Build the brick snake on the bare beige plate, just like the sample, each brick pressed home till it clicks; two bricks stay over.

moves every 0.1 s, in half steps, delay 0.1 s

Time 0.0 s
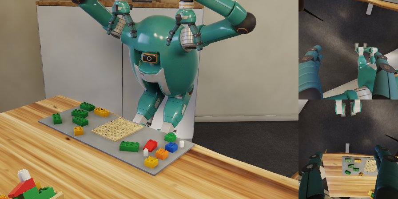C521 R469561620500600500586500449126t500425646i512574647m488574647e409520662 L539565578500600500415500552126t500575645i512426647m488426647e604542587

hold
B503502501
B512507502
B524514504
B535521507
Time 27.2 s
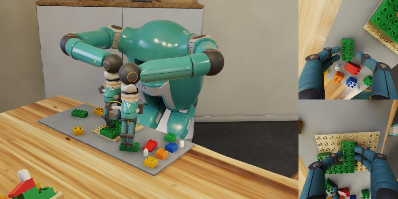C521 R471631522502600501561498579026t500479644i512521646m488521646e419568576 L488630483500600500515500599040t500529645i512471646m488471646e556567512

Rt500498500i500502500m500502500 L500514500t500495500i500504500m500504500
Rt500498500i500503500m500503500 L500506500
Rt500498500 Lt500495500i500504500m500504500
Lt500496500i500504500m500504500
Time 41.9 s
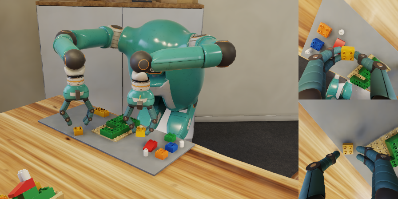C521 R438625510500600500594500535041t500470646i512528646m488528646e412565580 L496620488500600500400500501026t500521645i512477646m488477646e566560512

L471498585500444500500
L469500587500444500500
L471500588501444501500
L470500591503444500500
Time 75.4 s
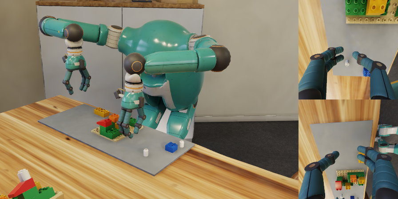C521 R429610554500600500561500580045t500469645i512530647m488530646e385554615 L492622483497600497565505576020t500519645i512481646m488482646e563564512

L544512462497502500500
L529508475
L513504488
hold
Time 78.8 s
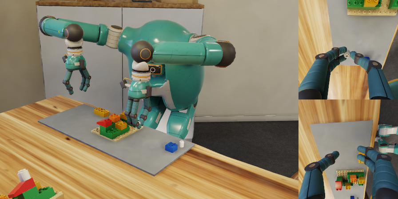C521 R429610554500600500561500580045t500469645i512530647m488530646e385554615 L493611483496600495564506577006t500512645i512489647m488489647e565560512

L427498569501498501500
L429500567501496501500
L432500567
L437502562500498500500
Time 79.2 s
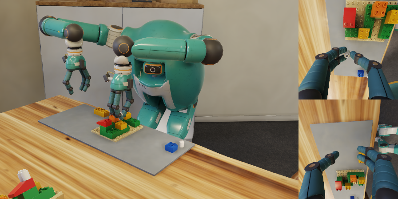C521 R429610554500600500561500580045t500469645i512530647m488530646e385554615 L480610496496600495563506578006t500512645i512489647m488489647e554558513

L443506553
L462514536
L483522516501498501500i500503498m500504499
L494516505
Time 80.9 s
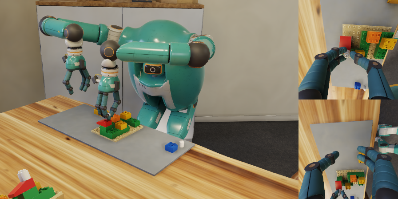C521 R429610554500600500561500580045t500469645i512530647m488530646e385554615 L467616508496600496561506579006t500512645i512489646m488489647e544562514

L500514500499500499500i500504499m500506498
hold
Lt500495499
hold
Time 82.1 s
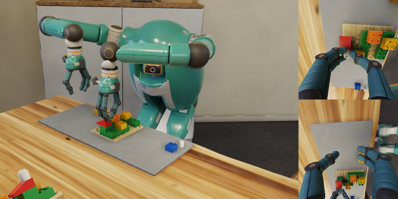C521 R429610554500600500561500580045t500469645i512530647m488530646e385554615 L467618508497600495561506579007t500513645i512489646m488489647e543562514

Lt500504500i500495500m500496500
Lt500506500i500492500m500492499
Li500495500m500494499
Lm500497499
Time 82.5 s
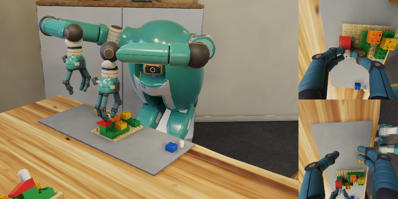C521 R429610554500600500561500580045t500469645i512530647m488530646e385554615 L467618508497600495561506579019t500518645i512482646m488483647e543562514

hold
L500498500
L500486500
L499474499
L497470497497500503500
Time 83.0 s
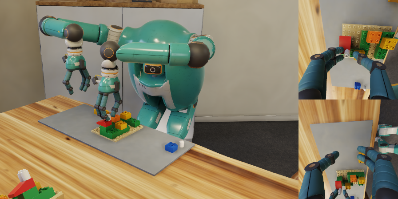C521 R429610554500600500561500580045t500469645i512530647m488530646e385554615 L467616508496600495561506579022t500520645i512481646m488481646e543561514

L496474496496500504500
L490482487494500505500
L486492480491500505500
L486502483491500505500
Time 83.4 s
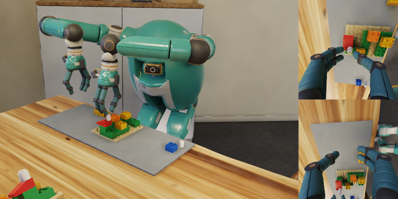C521 R429610554500600500561500580045t500469645i512530647m488530646e385554615 L466611506494599492561510579022t500520645i512481646m488481646e544559514

L490506490496500504500
L496510496497500503500
L500512500
L501514501
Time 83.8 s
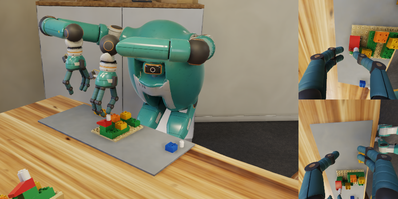C521 R429610554500600500561500580045t500469645i512530647m488530646e385554615 L464611503490599488561516578022t500520645i512481646m488481646e543559514

L501518499
L500520497
L500522497t500503502
hold
Lt500504503
Lt500505503
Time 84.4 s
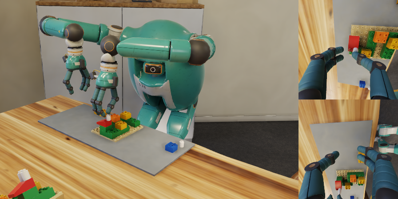C521 R429610554500600500561500580045t500469645i512530647m488530646e385554615 L464612504490599488561516578019t500518644i512481646m488481646e544560514

hold
Lt500506503
L500518497
L506500497500498500500t500507503
L519480496500496500500t500507503
L547484491500484500500t500507503
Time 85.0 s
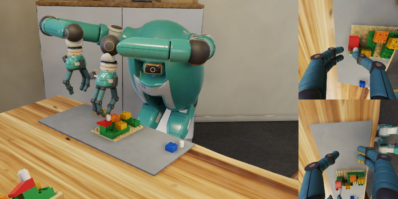C521 R429610554500600500561500580045t500469645i512530647m488530646e385554615 L464611504491599488560515578021t500519645i512481646m488481646e544559514

L574504485501470501500t500499500e567490489
L590520481503460500500t500497498
L597524480504454499500t500496498
L597526480504448499500
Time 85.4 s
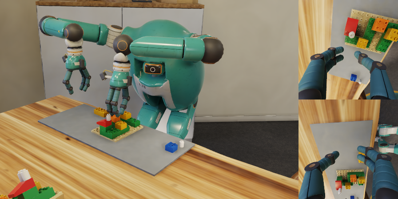C521 R429610554500600500561500580045t500469645i512530647m488530646e385554615 L479611501493599487543514589025t500523647i512481646m488481646e557558513

L598524479506444500500
L598524479506444500500
L598524479504444499500
L598524479506446497500e576496519
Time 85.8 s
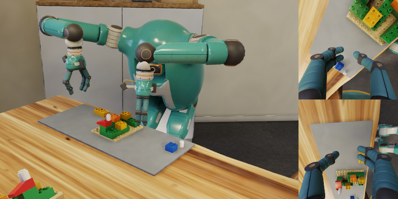C521 R429610554500600500561500580045t500469645i512530647m488530646e385554615 L498616497497599489508511599023t500521646i512481646m488481646e576559514

L597524480506448497500e570494522
L591524480504454499500e566500523
L583522483503464500500e559498524
L567516486501474499500
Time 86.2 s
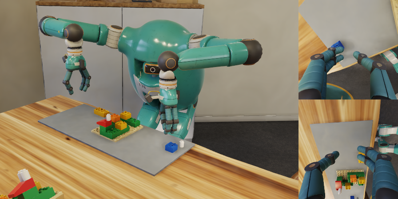C521 R429610554500600500561500580045t500469645i512530647m488530646e385554615 L522623493502600493465507593023t500521646i512481646m488481646e592559518

L544510491501484499500
L523506495
hold
hold
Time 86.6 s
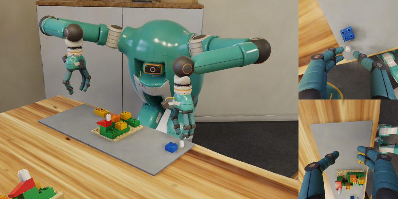C521 R429610554500600500561500580045t500469645i512530647m488530646e385554615 L533625491503600495452506588023t500521646i512481646m488481646e599558522

hold
L499520501
L497540503
L497540503
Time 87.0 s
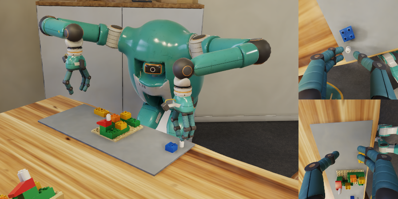C521 R429610554500600500561500580045t500469645i512530647m488530646e385554615 L533628491503600495452506588023t500521646i512481646m488481646e599559522

L499528501
L500514500
hold
hold
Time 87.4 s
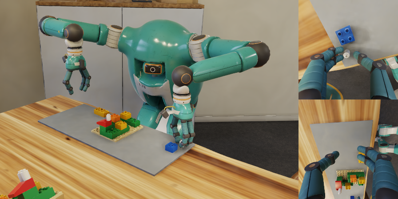C521 R429610554500600500560500580045t500469645i512530647m488530646e385554615 L532633491503600495452506588023t500521646i512481646m488481646e598561521

Lt500495500i500503501m500503501
Lt500494500i500504501m500504501
Lt500494500i500504500m500505500
Lt500494500i500506500m500506500
Lt500494500i500506500m500506500
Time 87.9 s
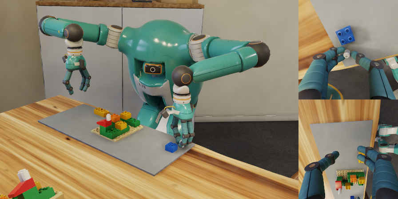C521 R429610554500600500561500580045t500469645i512530647m488530646e385554615 L532633491503600495452506588013t500515646i512485647m488485647e598561521

Lt500494500i500505500m500506500
Lt500499499i500506499m500501499
Lt500496498i500503499m500504498
Lt500493497i500504498m500506497
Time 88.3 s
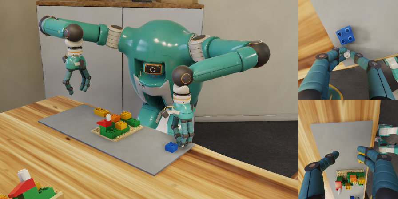C521 R429610554500600500561500580045t500469645i512530647m488530646e385554615 L533633491503600495452506588007t500513646i512489647m488488647e598561521

Lt500494498i500502499m500504499
L500498500
L500484500
L500464500m500505498
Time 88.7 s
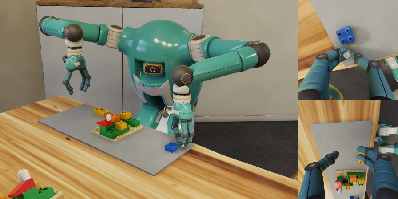C521 R429610554500600500561500580045t500469645i512530647m488530646e385554615 L533633491503600495452506588006t500511646i512489647m488488647e598561521

L500440500
L496424501
L476422504
L453432509500502500500
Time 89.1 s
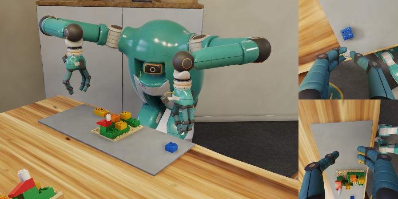C521 R429610554500600500561500580045t500469645i512530647m488530646e385554615 L532619491503600494452506588006t500511646i512489647m488488647e599558522

L429458515e443488477
L412480517500502500500e424490472
L403494517
L403500517500502500500i500503499
